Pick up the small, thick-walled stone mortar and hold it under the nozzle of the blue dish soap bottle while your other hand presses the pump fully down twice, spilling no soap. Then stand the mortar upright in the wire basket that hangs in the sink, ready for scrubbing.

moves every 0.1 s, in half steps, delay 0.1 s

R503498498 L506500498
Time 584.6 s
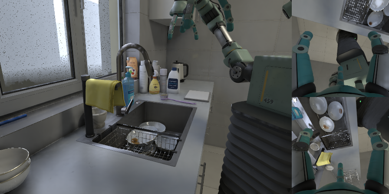C517 R537491471500600500539500408142t500418647i571541647m429541647e587460512 L536488385500600500461500592142t500582647i571459647m429459647e595463365

R501494502499500503500
R499490506500498507500
R485486517498494516500
R467484529494492523500
R444480542489488531500
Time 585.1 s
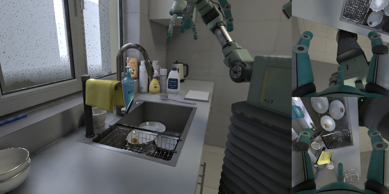C517 R536490472496600500540501409142t500418647i571541647m429541647e587461513 L536488385500600500461500592142t500582647i571459647m429459647e594463365

R427478553487486538500
R417478560486484540500
R415478564487484542500
R413478565488484544500e478558543
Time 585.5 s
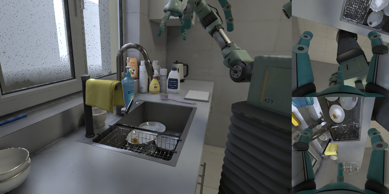C517 R521486482474596490548504412142t500418647i571541647m429541647e586468521 L536488385500600500461500592142t500582647i571459647m429459647e594463365

R413480565488484544500
R412484563489482545500
R414488562489482545500
R415492559491482544500
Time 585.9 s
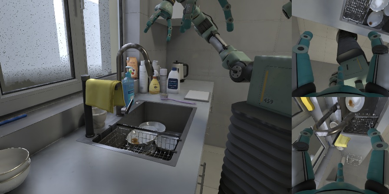C517 R507484492455587481554510417142t500418647i571541647m429541647e584476527 L536488385500600500461500592142t500582647i571459647m429459647e594464365

R417496555491482544500
R419500551491482544500
R421502548491482544500
R422504545492484546500
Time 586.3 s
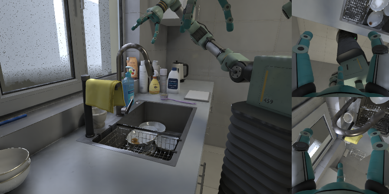C517 R489483503435569469560522423142t500418647i571541647m429541647e578490533 L536488385500600500461500592142t500582647i571459647m429459647e594463365

R427506542492484546500
R432508538492486546500
R435508536491488547500
R439510535492492549500
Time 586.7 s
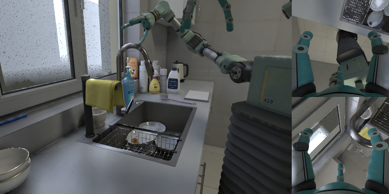C517 R476484510423548459560535428142t500418647i571541647m429541647e575502537 L536488385500600500461500592142t500582647i571459647m429459647e595463365

R444512535492496549500
R449514536493500548500
R453516538493502548500
R459518537494506549500
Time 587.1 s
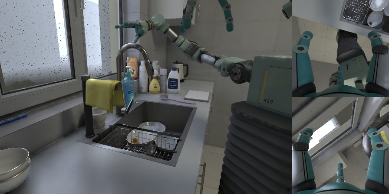C517 R465486516414523455550547428142t500418647i571541647m429541647e573514539 L536488385500600500461500592142t500582647i571459647m429459647e595463365

R464522536496510548500
R471524532496516548500
R476526525497518545500
R482526517496522544500
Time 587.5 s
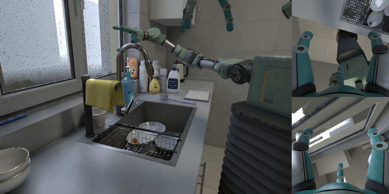C517 R458489523408496460531557424142t500418647i571541647m429541647e574526541 L536488385500600500461500592142t500582647i571459647m429459647e595463365

R491524508493524540500
R498524501488530537500
R509524496485534532500
R520522494482534527500e519530507
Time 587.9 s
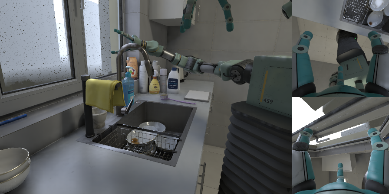C517 R455493525407475472509559420142t500418647i571541647m429541647e575533542 L536488385500600500461500592142t500582647i571459647m429459647e595463365

R528518496482532519500e516522506
R532518501479532512500
R537526504478532503500
R543538510475536495500 L506500498
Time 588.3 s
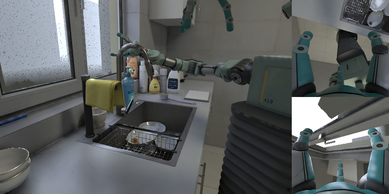C517 R458498525408461496483548414142t500418647i571541647m429541647e579538543 L536488385500600500461500592142t500582647i571459647m429459647e595463364

R549552513477536487500
R552564513478536478500
R555578514483534471500
R557584513487530466500
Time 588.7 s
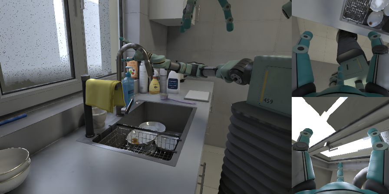C517 R466508528407470521468538413142t500418647i571541647m429541647e584543544 L536488385500600500461500592142t500582647i571459647m429459647e595463365

R558592512491526461500
R560596511493522457500e529518507
R559602509496516455500
R557604510498512453500
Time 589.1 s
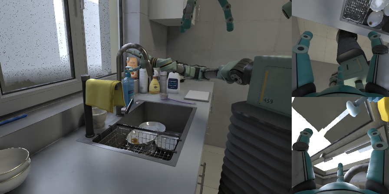C517 R475525531407493536464541416142t500418647i571541647m429541647e589547545 L536488385500600500461500592142t500582647i571459647m429459647e594464365

R554608512498508453500
R553612515497504452500
R548620518493498454500e545518506
R543620522490494456500e545514506
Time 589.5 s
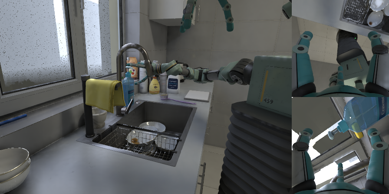C517 R484546533411520540474548417142t500418647i571541647m429541647e596552546 L536488385500600500461500592142t500582647i571459647m429459647e594464365

R534606523487492466500e540528499
R526586521488494474500e531536496
R516558516490496485500
R508536509493496490500
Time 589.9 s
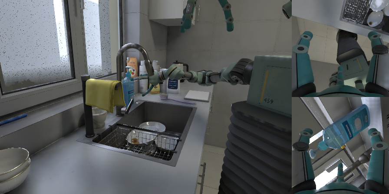C517 R490564537415540534486547413142t500418647i571541647m429541647e602557546 L536488385500600500461500592142t500582647i571459647m429459647e594464365

R505516504
hold
hold
hold
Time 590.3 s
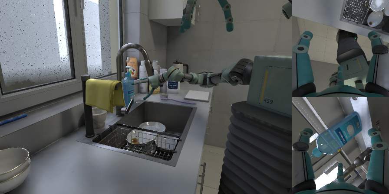C517 R490568538416543532489545411142t500418647i571541647m429541647e603557546 L536488385500600500461500592142t500582647i571459647m429459647e594464365

hold
hold
R504494499
R506492498
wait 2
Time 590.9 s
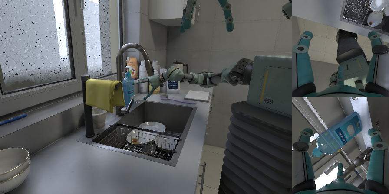C517 R491568538416543532489545411142t500418647i571541647m429541647e603557546 L536488385500600500461500592142t500582647i571459647m429459647e594464365

hold
R492502503
R480508506
R458516516
R441522523
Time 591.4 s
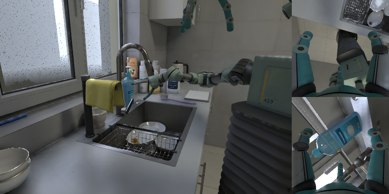C517 R488569539416543532489545411142t500418647i571541647m429541647e601556546 L536488385500600500461500592142t500582647i571459647m429459647e594464365

R431522527
R433518525
R450510519
R472504512
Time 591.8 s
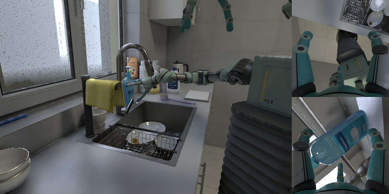C517 R478573543416543532489545411142t500418647i571541647m429541647e594552545 L536488385500600500461500592142t500582647i571459647m429459647e594464365

hold
hold
hold
R502496499
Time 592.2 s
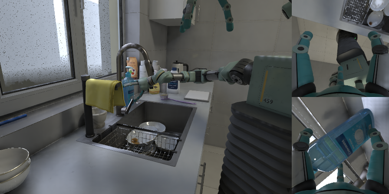C517 R474574544416543532489545411142t500418647i571541647m429541647e591550545 L536488385500600500461500592142t500582647i571459647m429459647e594464365

hold
Rt500502499m501499499
Rt500508502m510494503
Rt500521506m518489506
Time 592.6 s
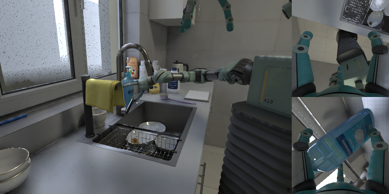C517 R474574544416543532489545411142t500420646i571541647m430540647e591550545 L536488385500600500461500592142t500582647i571459647m429459647e594464365

Rt500523506m518490505
Rt500517503m518490503
Rt500509501m513493501
Rt500508500m518490501
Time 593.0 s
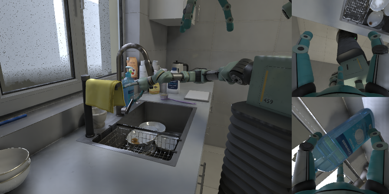C517 R474574544416543532489545411120t500440652i571541647m446532651e591550545 L536488385500600500461500592142t500582647i571459647m429459647e594464365

Rt500510500m518488501
Rt500513500
Rt500517500
Rt500522500
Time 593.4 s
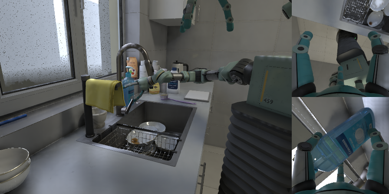C517 R474574544416543532489545411119t500440651i571541647m448532652e591550545 L536488385500600500461500592142t500582647i571459647m429459647e594464365

Rt500526500
hold
hold
R502502496499500498500
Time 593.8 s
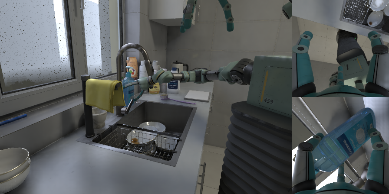C517 R474573545416543533488545412117t500443652i571541647m449535651e591550545 L536488385500600500461500592142t500582647i571459647m429459647e594464365

R502500496
R504494495
R504488495
R506480494
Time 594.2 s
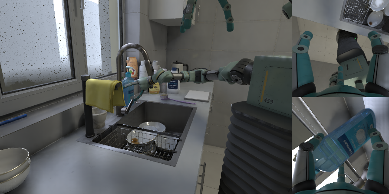C517 R474573545416543533488545411117t500445652i571541647m449536651e591550545 L536488385500600500461500592142t500582647i571459647m429459647e594464365

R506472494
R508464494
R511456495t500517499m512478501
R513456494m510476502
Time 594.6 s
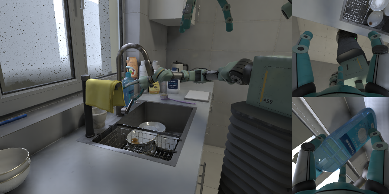C517 R474570544416544532489545411115t500449653i571541647m452542651e591550545 L536488385500600500461500592142t500582647i571459647m429459647e594464365

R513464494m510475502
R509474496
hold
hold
